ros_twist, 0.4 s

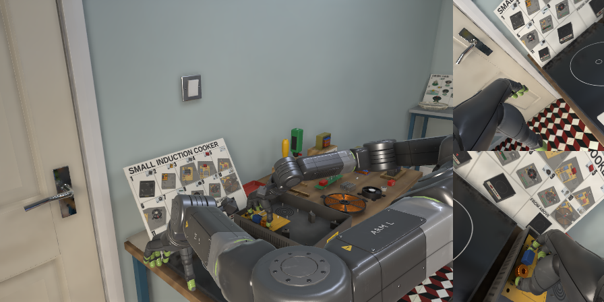R 577 77 59, 0 -8 -100, 100 8 -1, 35, tips 15 12 124, 14 79 125, 6 45 62, -10 43 56, -22 42 51. L 454 471 133, 0 0 -100, -100 -1 0, 96, tips 15 12 123, 21 -106 124, 4 -106 125, -13 -107 122, -28 -104 102. Base. Camera -103 781 627, 73 -61 -32, -64 -76 -2

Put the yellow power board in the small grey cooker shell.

right_twist: {linear: {x: -0.001, y: -0.001, z: -0.009}, angular: {x: 0.00, y: -0.01, z: 0.00}}
right_gripper: {position: 0.019}
right_thumb: {thumb_x: 0.000, thumb_y: 0.000, thumb_z: 0.000}
right_index: {index_x: 0.000, index_y: 0.000, index_z: 0.000}
right_middle: {middle_x: 0.000, middle_y: 0.000, middle_z: 0.000}
right_ring: {ring_x: 0.000, ring_y: 0.000, ring_z: 0.000}
right_little: {little_x: 0.000, little_y: 0.000, little_z: 0.000}
left_twist: {linear: {x: 0.000, y: -0.001, z: 0.001}, angular: {x: 0.00, y: 0.00, z: 0.00}}
left_gripper: {position: 0.096}
left_thumb: {thumb_x: 0.000, thumb_y: 0.000, thumb_z: 0.000}
left_index: {index_x: 0.000, index_y: 0.000, index_z: 0.000}
left_middle: {middle_x: 0.000, middle_y: 0.000, middle_z: 0.000}
left_ring: {ring_x: 0.000, ring_y: 0.000, ring_z: 0.000}
left_little: {little_x: 0.000, little_y: 0.000, little_z: 0.000}
cmd_vel: {linear: {x: 0.000, y: 0.000}, angular: {z: 0.000}}
